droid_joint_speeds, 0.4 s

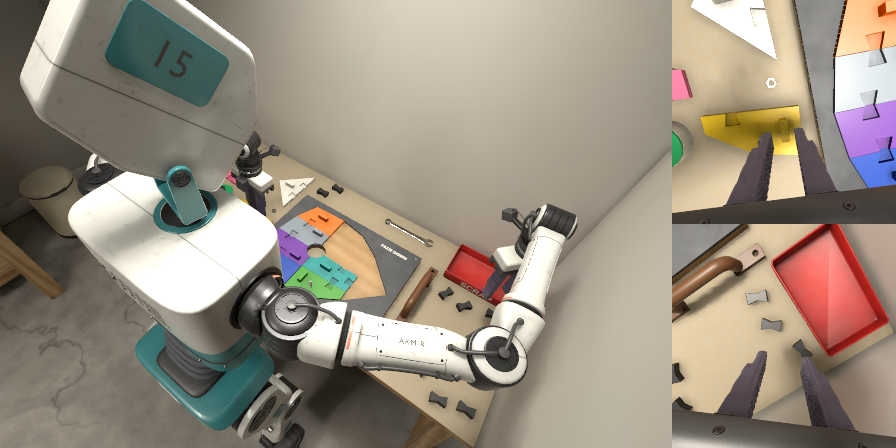R joints 86 67 -76 71 -94 99 -45, 486 -520 138, 0 1 -100, 75 -66 0, 44. L joints 95 48 -102 125 89 -81 -108, 360 176 65, 0 0 -100, -7 -100 0, 28. Torso joints 390. Base. Camera -118 -414 882, 55 34 -76, 58 -81 5

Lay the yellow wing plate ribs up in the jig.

[0.00, -0.01, 0.00, -0.01, -0.01, 0.01, -0.02, 0.66, -0.03, 0.00, -0.02, -0.01, -0.04, 0.02, 0.00, 0.78, 0.000, 0.000, 0.000, 0.000]
